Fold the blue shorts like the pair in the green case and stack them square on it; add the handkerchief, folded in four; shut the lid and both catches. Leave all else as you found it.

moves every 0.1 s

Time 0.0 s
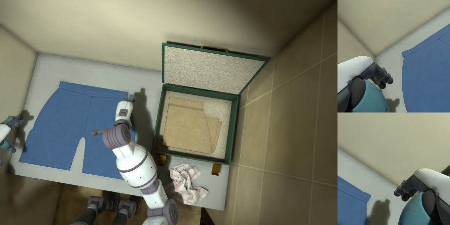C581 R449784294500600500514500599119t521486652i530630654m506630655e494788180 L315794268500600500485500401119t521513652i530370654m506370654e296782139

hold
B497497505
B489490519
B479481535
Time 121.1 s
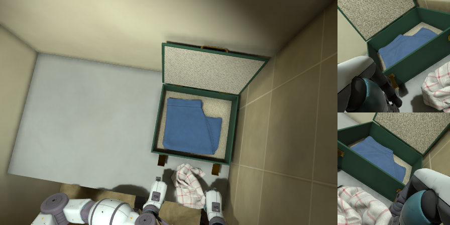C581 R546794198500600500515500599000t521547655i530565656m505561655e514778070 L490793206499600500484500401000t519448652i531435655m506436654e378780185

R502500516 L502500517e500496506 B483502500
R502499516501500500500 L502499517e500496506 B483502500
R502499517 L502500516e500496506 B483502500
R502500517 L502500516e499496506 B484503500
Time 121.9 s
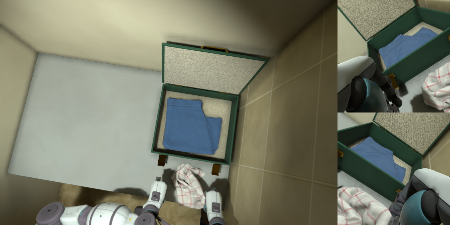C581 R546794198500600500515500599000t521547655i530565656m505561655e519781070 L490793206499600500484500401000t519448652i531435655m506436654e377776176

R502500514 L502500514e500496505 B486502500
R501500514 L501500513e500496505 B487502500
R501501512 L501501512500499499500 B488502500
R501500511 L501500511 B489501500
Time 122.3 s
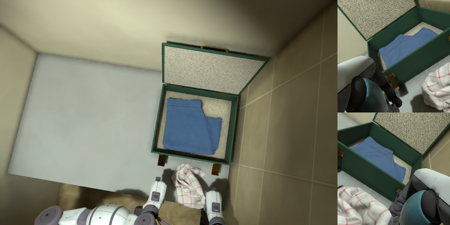C581 R545794198500600500515500599000t521547655i530565656m505561655e520782070 L490793206500600500485500401000t519448652i531435655m506436654e376775172

R501499510 L502499510 B490501500
R502500508 L502500508 B491501500
R502500507 L501500507 B493501500
R500500505 L500500505 B495501500
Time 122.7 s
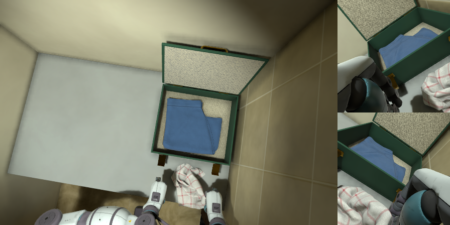C581 R546794198500600500515499599000t521547655i530565656m505561655e522782069 L490793206500600500485500401000t519448652i531435655m506436654e376774169

R500500504 L500500504 B496501500
L500501503i500502500
R500500501 Lt502498500
hold
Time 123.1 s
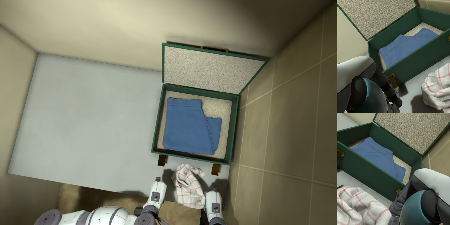C581 R545794198500600501515499599000t521547655i530565656m505561655e522782069 L490793206500600500485500401000t519448652i531435655m506436654e376774168

hold
Lt501499499
Li499501499
Lt501498499
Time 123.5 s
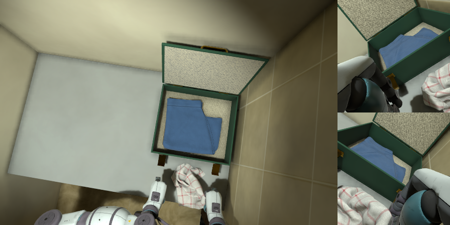C581 R545794198500600501515499599000t521547655i530565656m505561655e522782069 L490793206500600500485500401000t519448652i531436655m506436654e376774168

hold
hold
R498495501 L495499502t502500500i500499500m500499500e494497505
R496489502499500500500 L489498504500501500500t501512502i501488502m500490501e486493512
R493482504 L481497508499502500500t502524502i501476502m500477502e478489517
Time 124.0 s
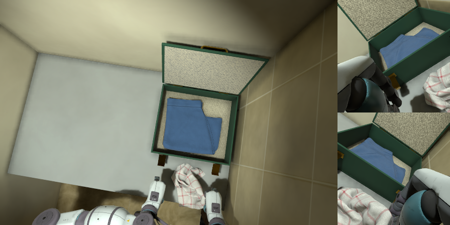C581 R545792198500600500515500599000t521547655i530565656m505561655e523782070 L488793207500600501484501401000t520451653i531432655m506433654e373772171

R491480505498500500500 L476497509498502500500t501531501i500470500m500473501e474491514
R489478505498500501500 L475496510498502500500t500524499m500482499e474494508
R487480504498500501500 L475498510498502500500t500513499m500488499
R487481504498500501500 L475498510499502501500
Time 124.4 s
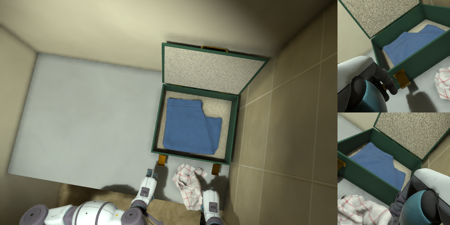C581 R540783200500600498515502599000t521547655i530565656m505561655e526781076 L478792211500600498481498402057t521482653i531402655m506406655e362770175

R486482504498500500500 L475498509499502501500t501501500i499499499m500496500
R484483505498500500500 L475497510498502500500
R483485506498500501500 L474498511498502500500
R483487505498500501500 L474498511499502500500e474494503
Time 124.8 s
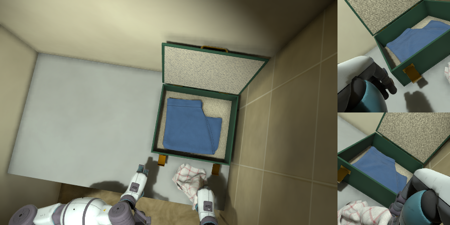C581 R534776202499600495515505599000t521548655i530565656m505561655e530781083 L467791215499600496478496402061t521483653i530402654m506402655e352769175

R482490504498500501500 L475498510499502500500e474493503
R481491504498499500500 L476498509499502500500
R480492505 L475499509500502499500
R478492505499499500500 L474499510501502499500
